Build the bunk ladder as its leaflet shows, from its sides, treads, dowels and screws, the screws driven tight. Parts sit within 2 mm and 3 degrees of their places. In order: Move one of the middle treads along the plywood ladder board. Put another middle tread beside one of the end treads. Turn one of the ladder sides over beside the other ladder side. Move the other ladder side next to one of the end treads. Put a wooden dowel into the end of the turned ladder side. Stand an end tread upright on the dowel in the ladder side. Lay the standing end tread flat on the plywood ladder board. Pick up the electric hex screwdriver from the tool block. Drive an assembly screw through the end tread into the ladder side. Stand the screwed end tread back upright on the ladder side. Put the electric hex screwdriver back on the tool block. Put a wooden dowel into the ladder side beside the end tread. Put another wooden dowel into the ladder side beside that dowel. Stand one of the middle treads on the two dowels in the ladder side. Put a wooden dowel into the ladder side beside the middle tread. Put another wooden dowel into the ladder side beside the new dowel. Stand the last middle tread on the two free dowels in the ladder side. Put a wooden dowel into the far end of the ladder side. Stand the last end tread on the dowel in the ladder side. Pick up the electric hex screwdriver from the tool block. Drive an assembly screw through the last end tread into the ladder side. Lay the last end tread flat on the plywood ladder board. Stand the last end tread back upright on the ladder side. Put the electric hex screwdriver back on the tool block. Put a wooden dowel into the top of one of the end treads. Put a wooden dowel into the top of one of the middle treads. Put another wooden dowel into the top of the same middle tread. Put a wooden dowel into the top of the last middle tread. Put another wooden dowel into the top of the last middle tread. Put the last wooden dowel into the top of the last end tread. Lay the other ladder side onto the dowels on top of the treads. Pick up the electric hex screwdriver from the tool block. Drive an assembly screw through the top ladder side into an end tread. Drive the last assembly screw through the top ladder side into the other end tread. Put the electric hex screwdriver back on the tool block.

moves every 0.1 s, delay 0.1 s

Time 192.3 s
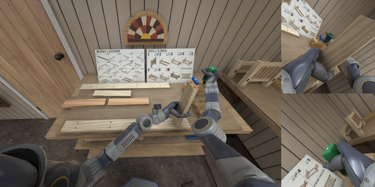C545 R621602417476503597596485524000t514527627i521548616m505537608r488542613l473552605e567601295 L563613328596512475474503403021t523472621i520430622m505442621r488428622l473415609e450637269 E510544

hold
Lr500504499
Lm500503498r500493502
hold
R499496496 Lm500503499r500496501
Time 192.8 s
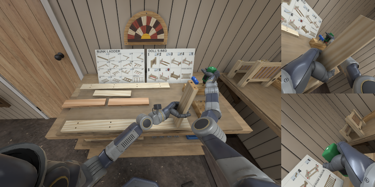C545 R621602417476503597596485524000t514527627i521548616m505537608r488542613l473552605e567601295 L563613328596512475474503403021t523472621i520430622m505443619r488428622l473415609e450637268 E510544

R498496496 Lt502455476m500502500r500506498
R498496497 Lr500509497
Lr500506498
Lr500496501
R499498498t499516497i499493496r501498499l504494497 Lm500503499r500493502
